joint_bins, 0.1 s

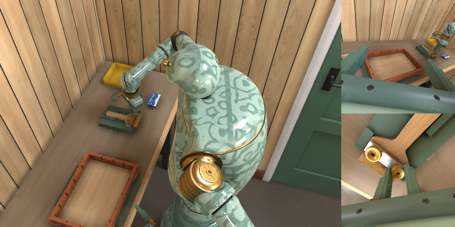R joints 40 70 -63 118 90 -92 -146, 339 -339 917, 0 0 -100, 66 -75 0, 24. L joints -64 41 47 139 -51 45 -98, 272 298 1129, 67 -72 -15, -73 -68 3, 110. Torso joints 421. Base. Camera 102 727 2138, 4 -66 -75, -100 -6 1

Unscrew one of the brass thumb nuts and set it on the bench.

128 128 128 128 128 128 124 90 128 128 128 128 128 128 128 255 128 128 128 128
